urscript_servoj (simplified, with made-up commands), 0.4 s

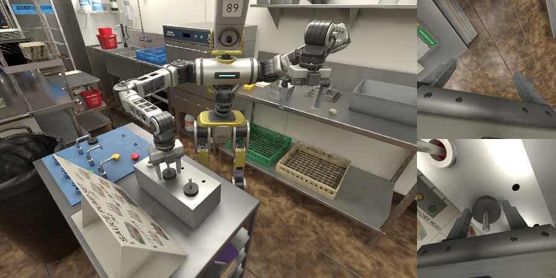R joints 83 46 -86 87 -95 89 -164, 501 -248 132, 0 0 -100, -43 90 0, 61. L joints 134 37 -114 87 123 -96 44, 452 199 372, 0 0 -100, 0 100 0, 110. Torso joints 468. Base. Camera 1055 -130 646, -83 4 -55, 5 100 0
right: servoj([1.4546, 0.8023, -1.5019, 1.5199, -1.6513, 1.5478, -2.8677])
right: rq_move(113)
left: servoj([2.3306, 0.6422, -1.9924, 1.5113, 2.1531, -1.6830, 0.7742])
left: rq_move(0)
set_torso([0.468])
set_base([0.000, 0.000, 0.0000])

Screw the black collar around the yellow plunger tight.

right: servoj([1.4705, 0.8021, -1.5259, 1.5202, -1.6404, 1.5375, -2.4974])
right: rq_move(224)
set_base([0.000, 0.000, -0.0002])
